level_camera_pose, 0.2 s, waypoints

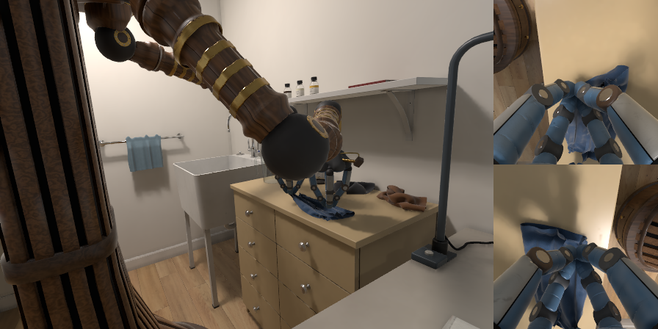R 251 284 778, 0 100 0, -97 0 26, 2, tips 0 -10 181, 11 1 181, -1 11 181, -12 0 180. L 152 283 951, 0 100 0, 26 0 96, 0, tips 0 9 181, 10 -1 181, -2 -9 183, -14 -2 181. Base. Camera 494, -1 18 98, 100 7 0
R563571445500600500403500526002t500500500i500500500m500500500r500500500 L538571488500600500526500596000t500500500i500500500m500500500r500500500 B500500500

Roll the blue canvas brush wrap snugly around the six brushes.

R563571445501600501403501526000t500505497i491500495m500492496r508501496 L538571488501600500526500596000t500487492i482501490m502518490r517502490 B501500500
